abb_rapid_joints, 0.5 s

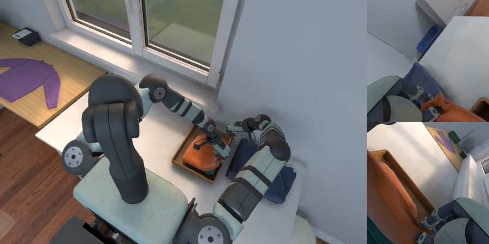R joints 109 13 11 62 -32 -46 -75, 585 -133 163, 3 0 -100, 1 100 0, 1, tips 12 37 103, 19 50 107, -1 50 106, -11 41 103. L joints 122 -13 31 90 -14 -15 -60, 436 -135 168, 1 0 -100, 0 100 0, 0, tips 17 -40 102, 18 -53 107, 0 -46 105, -11 -42 102. Torso joints 777. Base. Camera -56 -163 1028, 55 25 -80, 50 -87 7
T_ROB_R: MoveAbsJ [109.3,13.2,11.3,62.4,-32.2,-46.2,-74.8], vmax, fine, tool0;
T_ROB_R: g_MoveTo 0.9;
T_ROB_R: Set_thumb [11.9,36.5,102.5];
T_ROB_R: Set_index [18.7,50.5,106.9];
T_ROB_R: Set_middle [-0.6,49.6,106.3];
T_ROB_R: Set_ring [-11.0,41.1,103.4];
T_ROB_L: MoveAbsJ [121.7,-13.5,30.9,89.9,-13.7,-15.2,-59.6], vmax, fine, tool0;
T_ROB_L: g_MoveTo 0.0;
T_ROB_L: Set_thumb [16.7,-40.0,101.6];
T_ROB_L: Set_index [18.2,-52.7,107.0];
T_ROB_L: Set_middle [0.5,-45.6,104.7];
T_ROB_L: Set_ring [-10.7,-41.6,102.4];
Set_torso [777.4];
Set_base [0.0,0.0,0.0];

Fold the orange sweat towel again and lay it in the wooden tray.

T_ROB_R: MoveAbsJ [108.6,13.0,11.5,61.9,-32.1,-45.9,-74.8], vmax, fine, tool0;
T_ROB_R: g_MoveTo 0.0;
T_ROB_R: Set_thumb [19.1,71.5,78.0];
T_ROB_R: Set_index [15.7,19.7,90.6];
T_ROB_R: Set_middle [4.7,33.3,97.5];
T_ROB_R: Set_ring [-10.5,39.1,102.6];
T_ROB_L: MoveAbsJ [121.3,-13.4,30.6,90.1,-13.8,-14.8,-59.9], vmax, fine, tool0;
T_ROB_L: Set_thumb [19.0,-72.1,78.3];
T_ROB_L: Set_index [15.3,-20.8,90.7];
T_ROB_L: Set_middle [3.9,-33.6,98.0];
T_ROB_L: Set_ring [-10.5,-40.6,102.0];
Set_base [-0.1,0.3,0.0];
